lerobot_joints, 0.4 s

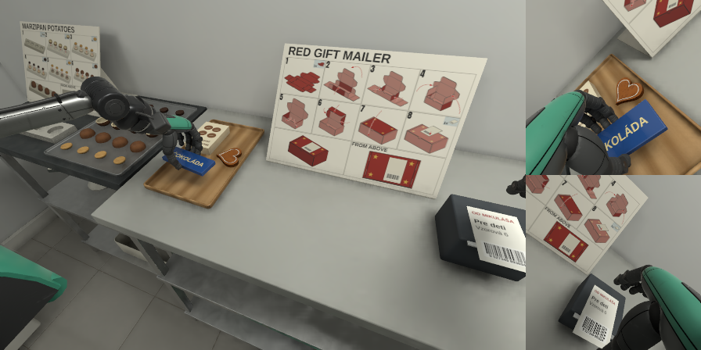R joints 64 78 -49 142 53 -78 62, 428 -217 1043, 15 0 -99, 99 0 15, 96, tips 15 -12 123, 21 106 124, 4 106 125, -13 107 122, -28 103 103. L joints 62 91 -63 113 79 -48 15, 476 389 954, 0 0 -100, -98 18 0, 45, tips 15 -18 124, 21 -78 125, 4 -78 125, -12 -78 122, -27 -74 109. Torso joints 266. Base. Head 22 38. Camera 124 32 1325, 66 29 -69, 37 -93 -4
{"right_j1.pos": 63.6, "right_j2.pos": 78.3, "right_j3.pos": -49.3, "right_j4.pos": 142.2, "right_j5.pos": 53.3, "right_j6.pos": -78.3, "right_j7.pos": 62.3, "right_grip.pos": 100, "right_thumb_x.pos": 14.6, "right_thumb_y.pos": -12.3, "right_thumb_z.pos": 122.8, "right_index_x.pos": 21.0, "right_index_y.pos": 106.1, "right_index_z.pos": 124.0, "right_middle_x.pos": 4.1, "right_middle_y.pos": 106.5, "right_middle_z.pos": 125.5, "right_ring_x.pos": -12.8, "right_ring_y.pos": 106.8, "right_ring_z.pos": 121.9, "right_little_x.pos": -27.8, "right_little_y.pos": 103.2, "right_little_z.pos": 102.9, "left_j1.pos": 62.3, "left_j2.pos": 91.4, "left_j3.pos": -63.0, "left_j4.pos": 112.6, "left_j5.pos": 79.1, "left_j6.pos": -47.8, "left_j7.pos": 14.9, "left_grip.pos": 47, "left_thumb_x.pos": 15.5, "left_thumb_y.pos": -18.1, "left_thumb_z.pos": 124.3, "left_index_x.pos": 20.9, "left_index_y.pos": -78.4, "left_index_z.pos": 125.5, "left_middle_x.pos": 4.4, "left_middle_y.pos": -78.2, "left_middle_z.pos": 125.3, "left_ring_x.pos": -12.2, "left_ring_y.pos": -78.1, "left_ring_z.pos": 121.9, "left_little_x.pos": -27.2, "left_little_y.pos": -74.2, "left_little_z.pos": 109.4, "t1.pos": 266.3, "forward.pos": 0.0, "left.pos": 0.0, "turn_left.pos": 0.0, "pan.pos": 21.9, "tilt.pos": 38.1}

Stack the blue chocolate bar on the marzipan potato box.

{"right_j1.pos": 63.6, "right_j2.pos": 78.3, "right_j3.pos": -49.3, "right_j4.pos": 142.2, "right_j5.pos": 53.3, "right_j6.pos": -78.3, "right_j7.pos": 62.3, "right_grip.pos": 100, "right_thumb_x.pos": 14.7, "right_thumb_y.pos": -12.4, "right_thumb_z.pos": 122.7, "right_index_x.pos": 21.1, "right_index_y.pos": 105.4, "right_index_z.pos": 123.9, "right_middle_x.pos": 4.5, "right_middle_y.pos": 105.9, "right_middle_z.pos": 125.3, "right_ring_x.pos": -12.8, "right_ring_y.pos": 106.7, "right_ring_z.pos": 122.0, "right_little_x.pos": -28.0, "right_little_y.pos": 104.5, "right_little_z.pos": 101.9, "left_j1.pos": 62.5, "left_j2.pos": 91.4, "left_j3.pos": -62.6, "left_j4.pos": 112.4, "left_j5.pos": 80.0, "left_j6.pos": -48.2, "left_j7.pos": 13.8, "left_grip.pos": 32, "left_thumb_x.pos": 15.7, "left_thumb_y.pos": -33.3, "left_thumb_z.pos": 121.3, "left_index_x.pos": 20.7, "left_index_y.pos": -68.9, "left_index_z.pos": 124.4, "left_middle_x.pos": 4.6, "left_middle_y.pos": -73.3, "left_middle_z.pos": 124.3, "left_ring_x.pos": -12.1, "left_ring_y.pos": -77.2, "left_ring_z.pos": 121.6, "left_little_x.pos": -27.1, "left_little_y.pos": -74.6, "left_little_z.pos": 109.4, "t1.pos": 266.3, "forward.pos": 0.0, "left.pos": 0.1, "turn_left.pos": 0.0, "pan.pos": 21.9, "tilt.pos": 38.1}
